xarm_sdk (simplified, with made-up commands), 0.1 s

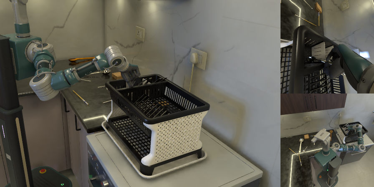R 196 -654 267, 25 -35 -90, 88 46 6, 0, tips 18 35 107, 19 54 109, 7 44 65, -10 42 58, -21 41 53. Base. Camera -766 -1356 761, 75 52 -41, 58 -81 4
arm.set_servo_cartesian([196.3, -654.3, 267.1, 176.0, 25.3, 116.0])
arm.set_gripper_position(0)
arm.move_thumb(17.6, 34.6, 106.6)
arm.move_index(18.7, 53.7, 108.7)
arm.move_middle(6.7, 44.3, 65.1)
arm.move_ring(-10.0, 42.3, 58.0)
arm.move_little(-21.3, 40.8, 52.6)
base.move(0.0, 0.0, 0.0)

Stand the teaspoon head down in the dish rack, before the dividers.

arm.set_servo_cartesian([196.4, -654.0, 267.4, 176.1, 25.2, 116.1])
arm.set_gripper_position(6)
arm.move_thumb(17.7, 33.1, 106.8)
arm.move_index(18.7, 54.5, 108.8)
arm.move_middle(6.6, 44.3, 65.6)
arm.move_ring(-10.1, 42.4, 58.2)
arm.move_little(-20.9, 40.9, 52.5)
base.move(-0.1, 0.0, 0.0)
